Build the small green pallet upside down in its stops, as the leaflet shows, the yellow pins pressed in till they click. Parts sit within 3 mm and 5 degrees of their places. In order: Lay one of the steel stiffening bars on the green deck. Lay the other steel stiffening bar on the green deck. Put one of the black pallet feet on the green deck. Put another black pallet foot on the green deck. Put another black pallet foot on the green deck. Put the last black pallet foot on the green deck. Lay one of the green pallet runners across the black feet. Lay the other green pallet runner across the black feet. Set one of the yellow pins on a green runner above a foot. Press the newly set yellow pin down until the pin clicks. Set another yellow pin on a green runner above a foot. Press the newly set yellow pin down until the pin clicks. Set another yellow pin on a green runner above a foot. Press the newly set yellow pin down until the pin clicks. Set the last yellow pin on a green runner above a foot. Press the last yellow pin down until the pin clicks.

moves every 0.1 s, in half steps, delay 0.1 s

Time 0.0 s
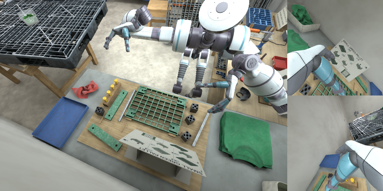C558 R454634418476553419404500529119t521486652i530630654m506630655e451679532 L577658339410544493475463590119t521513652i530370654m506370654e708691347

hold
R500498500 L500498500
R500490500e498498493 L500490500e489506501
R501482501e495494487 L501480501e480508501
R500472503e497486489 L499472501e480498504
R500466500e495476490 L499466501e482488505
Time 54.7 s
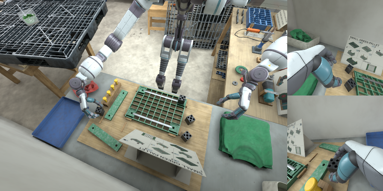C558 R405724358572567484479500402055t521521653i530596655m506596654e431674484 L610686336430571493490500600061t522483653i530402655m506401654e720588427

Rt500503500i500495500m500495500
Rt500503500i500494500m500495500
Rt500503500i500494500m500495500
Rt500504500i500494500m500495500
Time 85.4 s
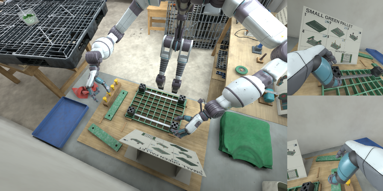C558 R421689362551573455432501426048t521512653i521606655m509554593e431679513 L543711322429565526533499594061t521483653i530402655m506401655e679621382

R490540394501494504500t500499500i500500499m499500500 L525412507499490498500
R489544397501494504500t500496500i500502500m500500502 L542412513499488498500
R490548400500494504500 L560414515497486499500
R491554402499494503500 L572424519499484498500
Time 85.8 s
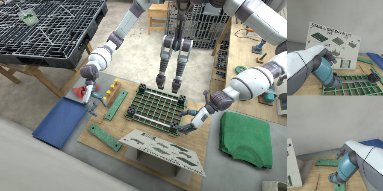C558 R419697343552575459436502423044t522514653i522603654m508554592e433679496 L548695323428567521527499596060t521482653i530402655m506401655e688620389

R491564407501494504500 L586440522499484498500
R491570413501494504500 L594454520499484498500
R493574429501494504500 L601468522501484497500
R496574446500494504500 L604478523501484497500
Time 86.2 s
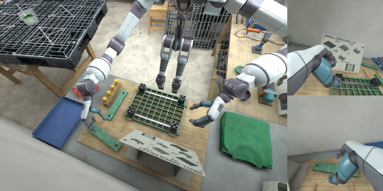C558 R416709323553576462441502419047t522512653i521604655m509554593e438675474 L566681326428568511514500599060t521482653i530402655m506401655e704613404

R497560465 L607488524499484498500
R499544481501498502500 L605498527499486498500
R499526492501500502500 L605510525501486497500
R499510498 L600520523501484497500
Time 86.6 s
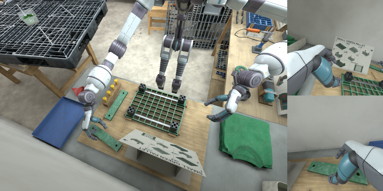C558 R416722315554576465444501417047t522512653i522604655m509554593e443672461 L589678331428569502502500600060t521482653i530402655m506401655e716602419

L584530520501486497500
L564532515499488498500
L540528508
L520520503502496499500
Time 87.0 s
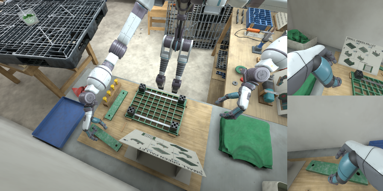C558 R415723315553577464444501417047t522512653i522604655m509554593e443672461 L608684335430571494491500600060t521482653i530402655m506401655e721592429

L509512501
hold
hold
hold
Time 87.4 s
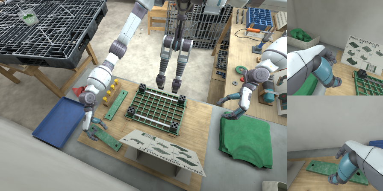C558 R415723314553577464444501417047t522512653i522604655m509554593e443672461 L610686335430571494490499600060t521482653i530402655m506401655e721592429

R502506499
R505512496
R510524494
R513530490
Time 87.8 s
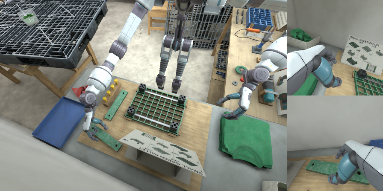C558 R416725314553577464444501417047t522512653i522604655m509554593e444673460 L610686336430571494490499600060t521482653i530402655m506401655e721592429

R513534490
R512530491
R509518494
hold
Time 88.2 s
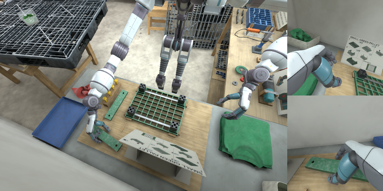C558 R419732312553577464444501417047t522512653i522604655m509554593e447673457 L610686335430571494490499600060t521482653i530402655m506401655e721592429

hold
hold
Rt500502500i500499500
Rt500506500i500496500
hold
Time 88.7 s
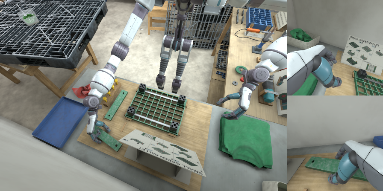C558 R419732312553577464444501417044t521514653i522602655m509554593e447673457 L610686335430571494490499600060t521482653i530402655m506401655e721592429

Rt500505500i500496500
Rt500504500i500495500
Rt500504500i500495500
Ri500495500
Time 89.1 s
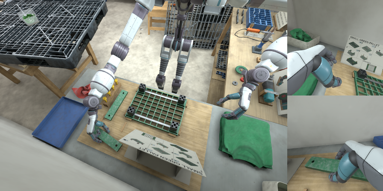C558 R419732312553577464444501417036t522520653i522597655m509554593e447673457 L610686336430571494490499600060t521482653i530402655m506401655e721592429

Rt500503500i500494500
Rt500504500i500499500
Rt500503499i500497499m500500499
Rt500508499i501492499m500500497
Rt501512498i502485498m500499496
Rt501513498m500500496
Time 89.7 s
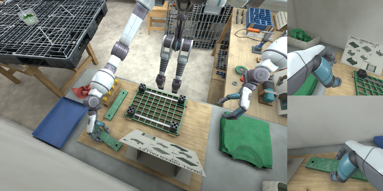C558 R419732312553577464444501417033t521521653i521594655m509554592e447673457 L610686336430571494490499600060t521482653i530402655m506401655e721592429

R500494500t501515498i502485498m500500496
R500484500m500500496
R500468500m500500496
R500454500m500500496
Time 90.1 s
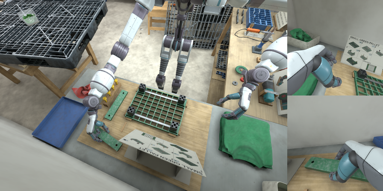C558 R419730312553577464444501417031t521522653i522593655m509554587e447673458 L610686335430571494490499600060t521482653i530402655m506401655e721592429

R500444500
R503438501500498500500m500500496
R506434509500494500500
R513436521500490500500
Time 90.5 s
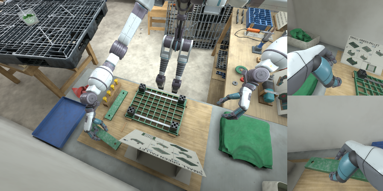C558 R419719312553577465444501417032t521522653i522593655m509554582e444673460 L610686335430571494490499600060t521482653i530402655m506401655e721592429

R527440536499482498500m500501498
R542444550499474498500
R558448559499468498500
R570452562501466497500
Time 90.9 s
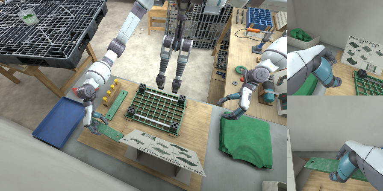C558 R427705321557577472457500410032t521522653i522593655m509555579e438673470 L610686335430571494490499600060t521482653i530402655m506401655e721592429

R580460561501464497500e480500536
R585464557501462497500 L500500500
R591470554501462497500
R594474551501462497500
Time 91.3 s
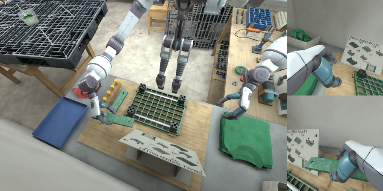C558 R442697332562577486477500403032t521522653i522593655m509555579e435674476 L610686335430571494490499600060t521482653i530402655m506401655e721592429

R598476545501462497500
R601478542501462497500
R604482538501464497500
R605486538501464497500
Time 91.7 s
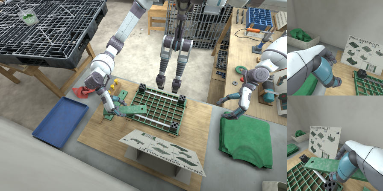C558 R462692343564577503504501400032t521522653i522593655m509555579e436675478 L610686336430571494490499600060t521482653i530402655m506401655e721592429

R607488535501462497500
R608488532501462497500
R610492527502464499500
R612496526502464499500
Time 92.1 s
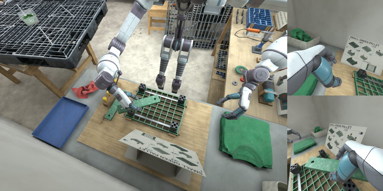C558 R484689352561577519530501404032t521522653i522593655m509555579e439676474 L610686336430571494490499600060t521482653i530402655m506401655e721592429

R613496524499464498500
R614498521499464498500
R614504517502464499500
R613508513502464499500
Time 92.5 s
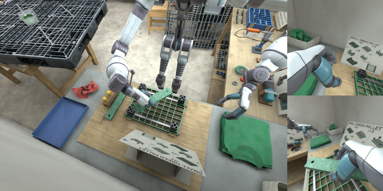C558 R508689358554577535553501415032t521522653i522593655m509555579e446678466 L610686336430571494490499600060t521482653i530402655m506401655e721592429

R613512507502464499500
R610516501500464500500
R606524490499466498500
R600534480499466498500
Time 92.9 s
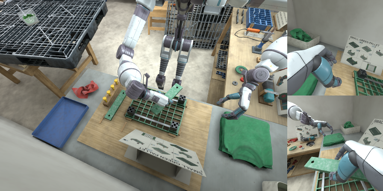C558 R534692360541576550576501435032t521522653i522592655m509555579e462678450 L610686336430571494490499600060t521482653i530402655m506401655e721592429

R582544463500466500500
R562548450501468502500
R536546449500474500500
R518538458498482501500
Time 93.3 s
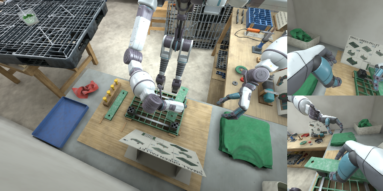C558 R549702352528575559590501456032t521522653i522593655m509555579e479671433 L610686335430571494490499600060t521482653i530402655m506401655e721592429

R504522473496490501500
R499508487498494501500
R499502496498498501500
hold
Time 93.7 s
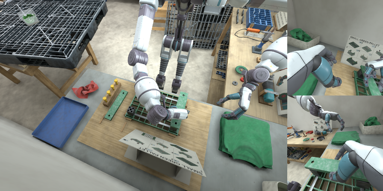C558 R550706347524576561593501463032t521522653i522593655m509555579e483667427 L610686336430571494490499600060t521482653i530402655m506401655e721592429

R500500500
hold
hold
R498502501t502515498m500501500
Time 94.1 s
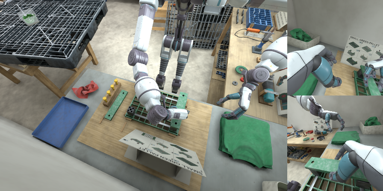C558 R550706347524576560593501462032t521522653i522593655m509555579e483667428 L610686335430571494490499600060t521482653i530402655m506401655e721592429

R499506503497502499500
R499510503
R501510502
R500508500
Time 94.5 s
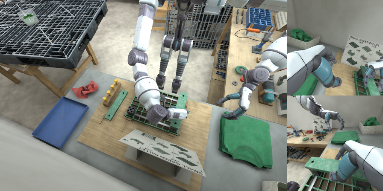C558 R550708347525577559592500461032t522522653i522593655m509556579e482668429 L610686336430571494490499600060t521482653i530402655m506401655e721592429

R500510500
R500510500
R500510500
R500510500
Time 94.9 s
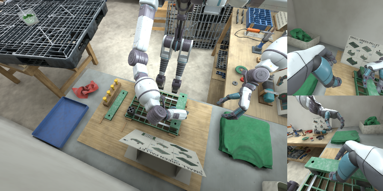C558 R550710347525577559592500462032t522522653i522593655m509556579e483669429 L610686335430571494490499600060t521482653i530402655m506401655e721592429

R500512500
R500512500
R500510500
hold
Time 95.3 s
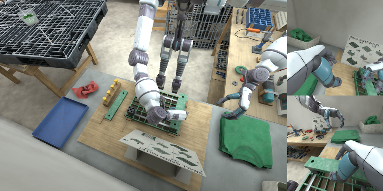C558 R550712347525577559592500462032t522522653i522593655m509556579e484669429 L610686336430571494490499600060t521482653i530402655m506401655e721592429

hold
R500502500t501511498i501489498
Rt500504500i500496500
Rt500499500i500501500
hold
Rt500499500i500501500
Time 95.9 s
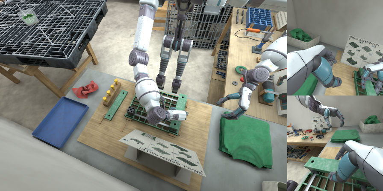C558 R550713347525577559592500462035t522520653i521594655m509556579e484669429 L610686336430571494490499600060t521482653i530402655m506401655e721592429

Ri500501500
Rt500497500i500503500
Rt500493500i500507500m500499504
Rt500491500i500509500m500498508
Rt500495500m500498509
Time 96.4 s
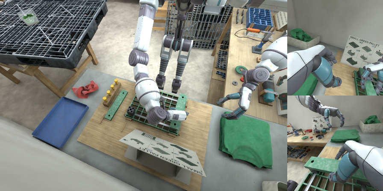C558 R550713347525577559592500462042t522515653i521599655m509555581e484669429 L610686336430571494490499600060t521482653i530402655m506401655e721592429

Rm500500508
Rm500500506
R500498500t499500500
R498494501500502500500m500500502
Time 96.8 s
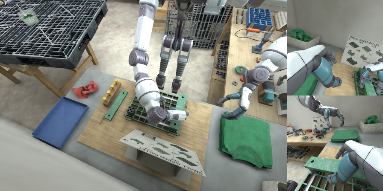C558 R550713347525577559592500462047t522512653i521604655m509554591e484669429 L610686336430571494490499600060t521482653i530402655m506401655e721592429

R496486500500506500500
R492478501500514500500
R486470503503520501500
R477468507503528501500
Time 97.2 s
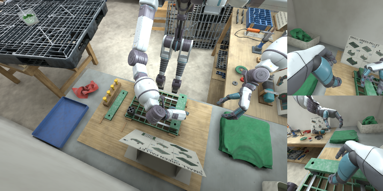C558 R549709347528577557589500455048t521511653i521604655m509554592e480671433 L610686335430571494490499600060t521482653i530402655m506401655e721592429

R469466508503534501500
R463472510503538501500e442528560
R459478510502540499500
R455482511504540499500
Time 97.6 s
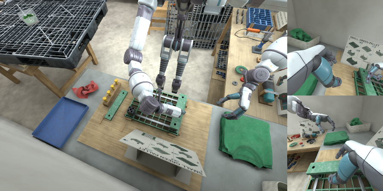C558 R544704348539577551578503437048t521511653i521604655m509554592e471676441 L610686336430571494490499600060t521482653i530402655m506401655e721592429

R453486512504538499500
R453488512502538499500
R451492513503538501500
R451494513504538500500
